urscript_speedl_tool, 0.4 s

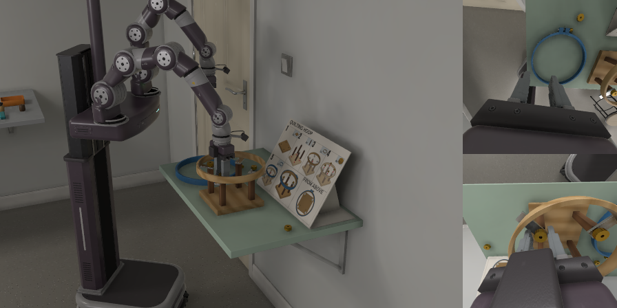R -40 825 1872, 0 100 0, -55 0 84, 33. L -105 690 2338, -1 100 -1, 29 0 -96, 39. Base. Camera 972, 0 37 93, 100 1 0

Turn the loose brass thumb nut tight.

speedl(in_tool([0.000, 0.000, -0.001, 0.01, 0.01, -2.08]), a=5) # right
rq_move(167) # right
speedl(in_tool([0.000, 0.000, 0.000, 0.00, 0.00, 0.00]), a=5) # left
rq_move(149) # left
set_base([0.000, 0.000, 0.000])
